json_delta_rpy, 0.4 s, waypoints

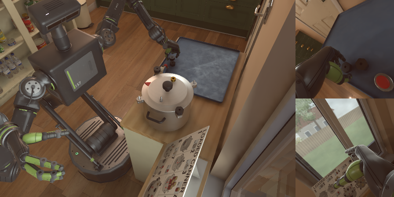R 475 -340 413, 69 68 -25, 72 -66 20, 96, tips 15 -12 123, 21 106 124, 4 106 125, -13 107 122, -28 104 102. L 272 535 26, 0 1 -100, -57 -82 -1, 29, tips 15 -16 124, 15 -77 125, 6 -44 74, -10 -40 66, -21 -39 60. Base. Camera 815 -396 898, -41 50 -77, 80 60 -4

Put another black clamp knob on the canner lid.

{"right": {"position": {"x": 0.0, "y": -0.1, "z": 0.0}, "index": {"index_x": 0.0, "index_y": -0.1, "index_z": 0.0}, "middle": {"middle_x": 0.0, "middle_y": -0.1, "middle_z": 0.0}, "ring": {"ring_x": 0.0, "ring_y": -0.1, "ring_z": 0.0}}, "left": {"position": {"x": -0.1, "y": 0.1, "z": 0.0}, "grip": 0.19, "thumb": {"thumb_x": 0.1, "thumb_y": -7.3, "thumb_z": 0.0}, "index": {"index_x": 0.1, "index_y": 8.6, "index_z": 0.0}, "middle": {"middle_x": 0.0, "middle_y": 0.0, "middle_z": 0.1}, "ring": {"ring_x": -0.1, "ring_y": -0.6, "ring_z": -0.3}, "little": {"little_x": 0.2, "little_y": 0.1, "little_z": 0.1}}, "base": {"forward": -0.2, "left": 0.5, "turn_left": 0.0}}
